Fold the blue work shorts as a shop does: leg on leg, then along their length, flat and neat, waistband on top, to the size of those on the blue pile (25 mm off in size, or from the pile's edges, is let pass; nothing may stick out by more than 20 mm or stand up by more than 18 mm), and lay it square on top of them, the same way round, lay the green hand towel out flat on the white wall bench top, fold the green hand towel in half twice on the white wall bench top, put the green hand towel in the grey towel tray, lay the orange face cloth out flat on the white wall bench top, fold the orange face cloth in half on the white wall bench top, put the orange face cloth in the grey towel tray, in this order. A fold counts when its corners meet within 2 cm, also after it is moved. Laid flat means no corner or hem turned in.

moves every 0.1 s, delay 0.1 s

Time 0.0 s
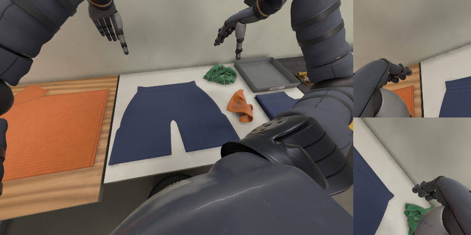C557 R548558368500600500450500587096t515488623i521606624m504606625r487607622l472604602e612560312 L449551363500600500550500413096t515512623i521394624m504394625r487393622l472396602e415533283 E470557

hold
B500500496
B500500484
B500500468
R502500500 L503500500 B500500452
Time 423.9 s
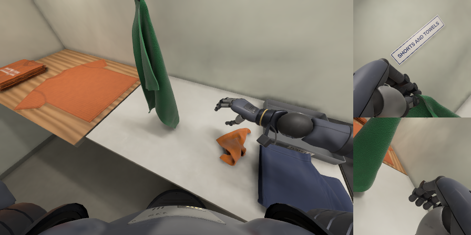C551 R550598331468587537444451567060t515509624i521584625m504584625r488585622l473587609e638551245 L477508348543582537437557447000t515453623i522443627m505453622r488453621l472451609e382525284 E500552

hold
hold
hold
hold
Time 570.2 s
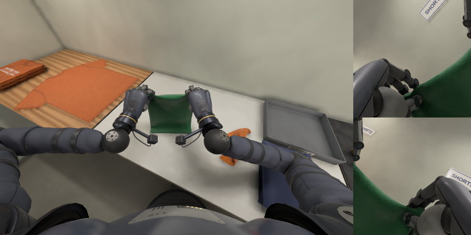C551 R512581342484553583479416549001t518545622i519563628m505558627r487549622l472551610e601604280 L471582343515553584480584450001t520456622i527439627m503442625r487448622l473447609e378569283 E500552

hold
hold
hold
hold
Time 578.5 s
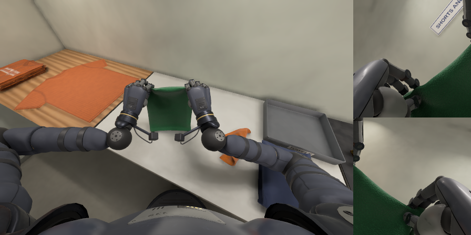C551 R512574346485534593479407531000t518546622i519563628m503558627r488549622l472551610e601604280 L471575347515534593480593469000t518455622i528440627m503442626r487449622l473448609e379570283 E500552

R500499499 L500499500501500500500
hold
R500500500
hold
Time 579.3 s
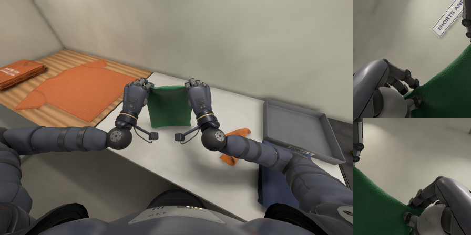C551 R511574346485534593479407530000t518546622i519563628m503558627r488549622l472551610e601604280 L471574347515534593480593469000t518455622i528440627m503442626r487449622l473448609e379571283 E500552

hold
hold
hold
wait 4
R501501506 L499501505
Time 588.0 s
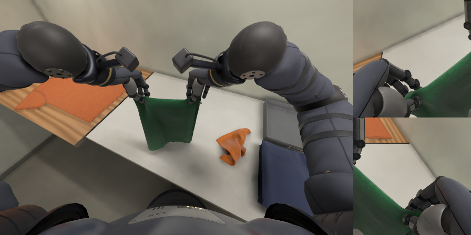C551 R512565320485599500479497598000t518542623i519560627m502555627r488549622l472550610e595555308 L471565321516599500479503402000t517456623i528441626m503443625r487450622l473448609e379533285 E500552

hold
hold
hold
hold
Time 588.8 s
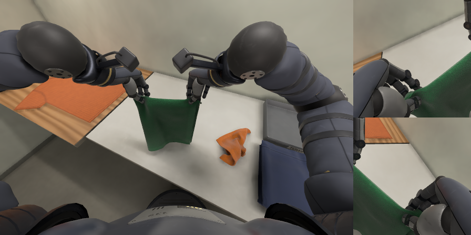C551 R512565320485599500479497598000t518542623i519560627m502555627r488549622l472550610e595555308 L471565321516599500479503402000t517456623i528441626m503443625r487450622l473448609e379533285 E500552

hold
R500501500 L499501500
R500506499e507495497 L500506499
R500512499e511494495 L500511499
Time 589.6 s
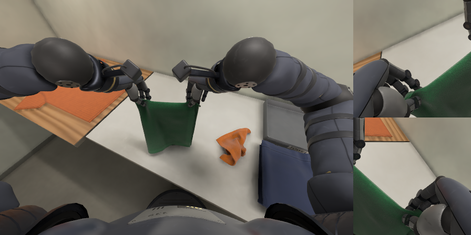C551 R512570322485599502479495598000t518542623i519560627m502555627r488549622l472550610e599555307 L471571323516599501479505402000t517456623i528441626m503443625r487450622l473448609e379536285 E500552

R500506516502500501500 L500506516502499500500
R501506515 L500505516
R501506515502501500500 L499505515502500500500
R500506515503501500500 L499506515503500500500
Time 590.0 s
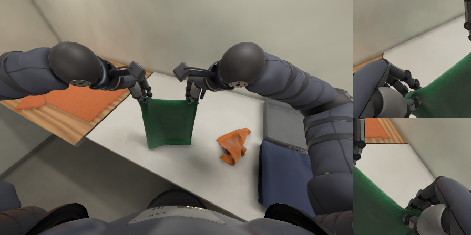C551 R511573328485599504479493597000t518543623i519560627m502555627r488549622l472550610e599557306 L471573329516599504479507402000t517456623i528441626m503443625r487450622l473448609e379538286 E500552

R500506515503500500500 L499507515503500500500
R501507515503500500500 L499507514503500500500
R501507515503501500500 L500506515503499500500e501502502
R501507514503501500500 L500507515503499500500e501502502
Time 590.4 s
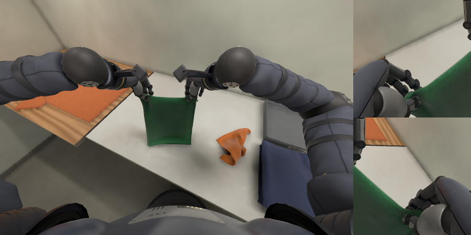C551 R511575334485599508479489597000t518543623i519560627m502555627r488549622l472550610e600559305 L471575335515599508479511403000t517456623i528441626m503443625r487450622l473448609e380540287 E500552

R501508514503501500500 L499507514503500500500
R501508514 L499508514503500500500
R500508514502500501500 L499509514
R501509514502500501500e502511497 L499510514
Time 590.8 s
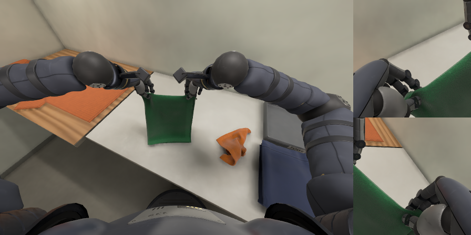C551 R511578340485598511479486597000t518543623i519560627m502555627r488549622l472550610e601561305 L471578341515598511479514403000t517456623i528441626m503443625r487450622l473448609e381541289 E500552

R501510514502500500500e500512498 L499510514502499500500
R501510513502501500500 L499510513
R500511513502501500500 L499510512502500500500
R501511513 L499510513
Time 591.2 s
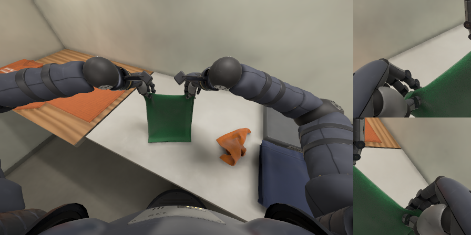C551 R511582345485598513479484596000t518543623i519560627m502555627r488549622l472550610e600565304 L471583346515598513479516403000t517456623i528441626m503443625r487450622l473448609e381544290 E500552

R501511513 L500511513
R501511513 L500511513
R501511512 L499511512
R501511512 L499511512
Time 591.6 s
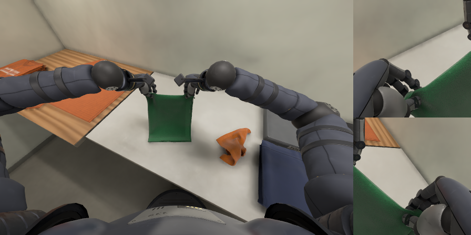C551 R511587350485598513479484596000t518543623i519560627m502555627r488549622l472550610e600568303 L471587351515598513479516404000t517456623i528441626m503443625r487450622l473448609e382546291 E500552

R501512512 L499511512
R501512512 L499512512
R501512512 L499512512
R501511511 L499512511
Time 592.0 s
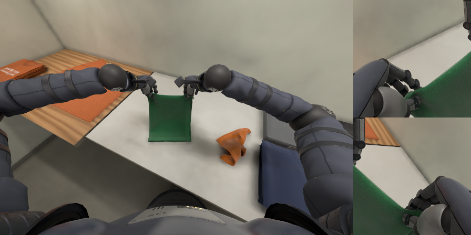C551 R511591355485598513479484596000t518543623i519560627m502555627r488549622l472550610e599570303 L471591355515598513479516404000t517456623i528441626m503443625r487450622l473448609e384549293 E500552

R501508507
L499503503
hold
hold
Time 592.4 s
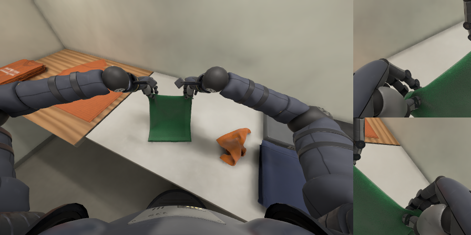C551 R511593356485598513479484596000t518543623i519560627m502555627r488549622l472550610e599571303 L471593357515598513479516404000t517456623i528441626m503443625r487450622l473448609e384550293 E500552

hold
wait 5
R501508506 L499508506e502500502
R501515511499500500500 L499515511498500500500
R501518514497500500500 L499518513497500500500
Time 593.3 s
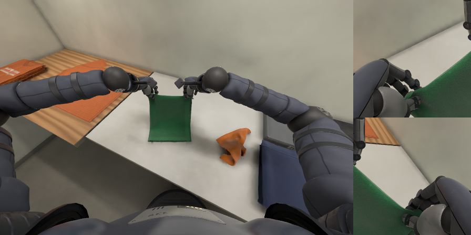C551 R511595358485598513479484596000t518543623i519560627m502555627r488549622l472550610e599572303 L471595358515598513479516404000t517456623i528441626m503443625r487450622l473448609e385550294 E500552

R501519514497501500500 L499519514497499500500
R501518513498501500500 L499518514498499500500
R501518513498500500500 L499518513498500500500
R501518514497500500500 L499518513497500500500
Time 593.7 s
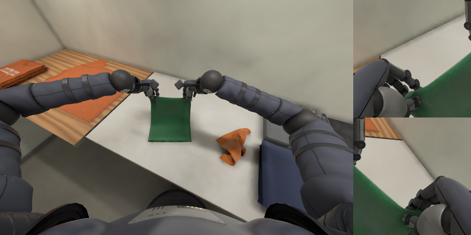C551 R511602363485598508479488597000t518543623i519560627m502555627r488549622l472550610e597575303 L471603364516598508479512403000t517456623i527441626m503443625r487450622l473448609e388553297 E500552

R501519514497501500500 L499518514497500500500
R501518515497501500500 L499518514497500501500
R501518515496500500500e494501503 L499518514496500501500
R502517515496500500500 L499517515496499500500
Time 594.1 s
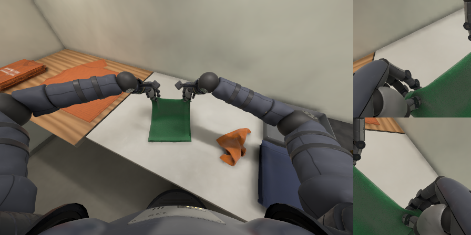C551 R511610368484599503479494598000t518543623i519560627m502555626r488549622l472550610e594577304 L471610369515599503479506402000t517456623i527441626m503443625r487450622l473448609e391556300 E500552

R502517515496500499500 L499517515496499500500
R501518515496501499500 L499518515496500500500
R501518515496501500500 L498518515495500500500e513504509
R501517515496500500500 L499518515495500501500e514504509
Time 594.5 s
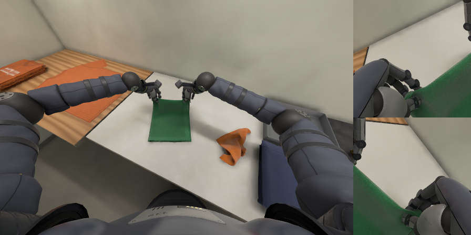C551 R511617374485599496479500598000t518542623i519560627m502555626r488549622l472550610e590578306 L471617375516599497479500402000t517456623i527441626m503443625r487450622l473448609e396558303 E500552

R502517515495500500500 L499517515495500501500e514503509
R502518515495501500500 L499518514495500500500
R502518515494501499500 L499518514494500500500
R501518514493500499500 L499518514493500500500
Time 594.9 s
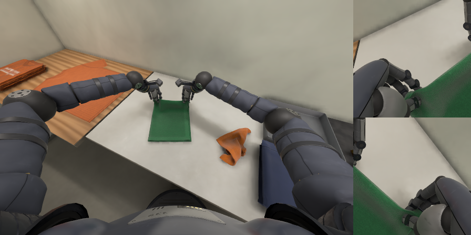C551 R511623380484598489479508597000t518542624i519559626m502555626r488549622l472550610e584578308 L471623380516598488479492403000t517457623i527442626m503443625r487450622l473448609e402560307 E500552

R501519514493500500500 L498519514493499501500
R502519515493501500500 L498519514493499501500
R502518514492501499500 L499518513492500501500
R502512509 L499511508
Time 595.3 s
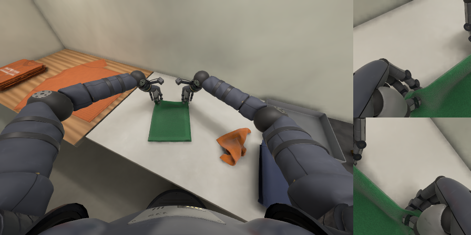C551 R511630385484596477479519596000t518542624i519559626m502555626r488549622l472550610e575579311 L471631386516596478479481404000t517457623i527442626m503443625r487450622l473448609e412564311 E500552

L499505503498500500500
hold
hold
hold
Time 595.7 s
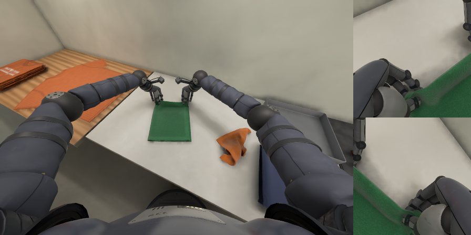C551 R511632386485596475479522595000t518542624i519559626m502555626r488549622l472550610e573579312 L471632387516595474479478405000t517457623i527442626m503443625r487450622l473448609e414565311 E500552

L498501500
Rt501530484i500477490m502490494l500501500 Lt502473486i492520492m502510496
Rt499517493i501485495m502494497r500503500l500504500 L499500500t500485493i493513495m501506497r500497500l500497500
R502501501t496501499i500494498m502500499r500507500l500506500 L499500501t499500500i495506498m501502500r500494500l500495500
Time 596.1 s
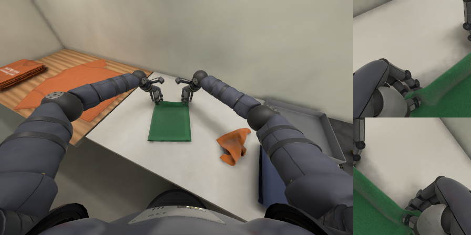C551 R511632386485596475479522595000t520542624i524558626m503554626r488549622l472550609e574579311 L471632387516595474479478405000t516456623i523440626m504443625r487450622l473448609e413565311 E500552

Rt494496501i497498499m501502500r500508500l500506500 Lt499506501i500504498m501500500r500494500
Rt494495500i498497498m500502499l500505500 Lt498506501i499505498m501500500l500496500
Rt494497500m500501499l500504500 Lt498504501i499505499
R500500500t495495499i498500498m500504499r500504500l500505500 L500500500t498505500i500501499m500497500r500497500l500495500
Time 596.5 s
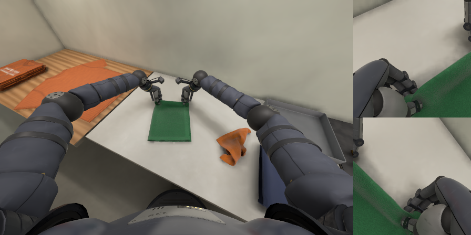C551 R512632387485596475480522595006t516536625i521558626m504556625r488557622l472557609e573579311 L471632387516595474479478405006t516464624i521442625m504443625r487443622l473442609e414565311 E500552

R500500502m500503500r500503500 L500500502t498504500i500500499r500497500
R499500503t498493499i499504499m500505500r500505500l500506500 L501500503t498506499i500495499m500495500r500494500l500494500
R499500503t500496500i500505500r500504500 L501500503t499504500
R499500503t502496500i501507501m500506500r500506500l500506500 L501500503t500504500i500493501m500495500r500494500l500494500
